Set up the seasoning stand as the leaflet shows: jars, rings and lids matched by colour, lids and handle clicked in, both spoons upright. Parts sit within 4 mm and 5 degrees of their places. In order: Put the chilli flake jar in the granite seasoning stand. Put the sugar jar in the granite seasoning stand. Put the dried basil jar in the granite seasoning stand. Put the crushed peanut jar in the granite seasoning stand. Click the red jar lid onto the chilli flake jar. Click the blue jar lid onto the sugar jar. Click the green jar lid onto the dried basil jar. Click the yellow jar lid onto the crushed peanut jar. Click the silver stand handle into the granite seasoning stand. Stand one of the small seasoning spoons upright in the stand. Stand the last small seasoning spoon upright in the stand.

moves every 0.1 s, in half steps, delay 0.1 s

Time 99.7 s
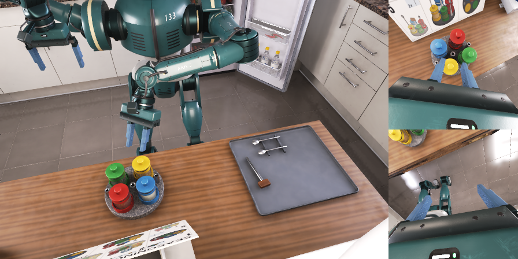C547 R393613421500600500400500490110e338568471 L453651370479584449408501539038e535597422

R500472500e497468499 L500472500e497468499
L500490500
hold
L500500500
R500496500
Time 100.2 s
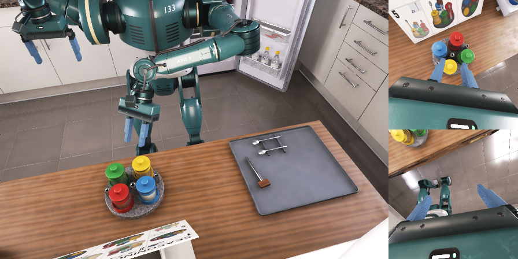C547 R393608421500600500400500490110e338562471 L453646370479584450408501539038e535591422

hold
B501501498
B508503487
B519506469
B529508452
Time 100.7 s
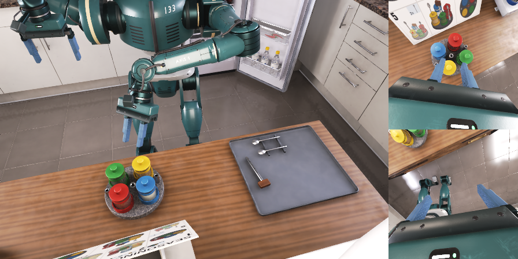C547 R392607422500600500400500493110e338562472 L451646369478584450409501541038e534591420

B534509443
B535510442
B530509449
B521506464
B509503484
